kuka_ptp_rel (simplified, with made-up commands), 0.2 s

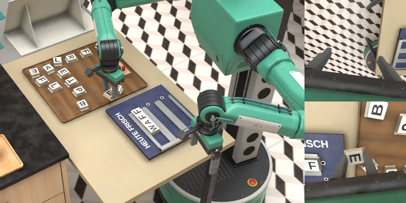R joints 78 21 -82 100 -100 95 53, 548 -21 67, 0 0 -100, 41 -91 0, 37. L joints 141 84 -123 107 100 -106 23, 453 531 252, -1 0 -100, 0 -100 0, 110. Torso joints 582. Base. Camera 1032 1350 1421, -32 -65 -69, -91 40 4

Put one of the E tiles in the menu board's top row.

R: PTP_REL {A1 0.54, A2 -1.31, A3 -1.07, A4 1.39, A5 0.46, A6 -0.76, A7 -16.59}
R: GRIP(27.9)
